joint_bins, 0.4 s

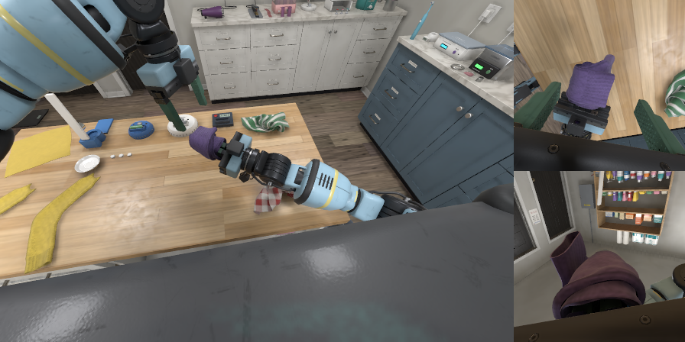R joints 54 24 -60 102 -153 0 -173, 504 72 1027, 48 86 16, -85 51 -16, 4. L joints 109 21 -74 80 95 -102 -58, 524 79 1108, -5 -12 -99, 87 -49 1, 90. Torso joints 471. Base. Head -10 55. Camera 141 -12 1380, 57 -10 -82, -17 -99 0

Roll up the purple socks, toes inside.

128 128 128 128 128 128 128 0 128 131 129 133 129 127 130 209 128 128 128 128 128 128
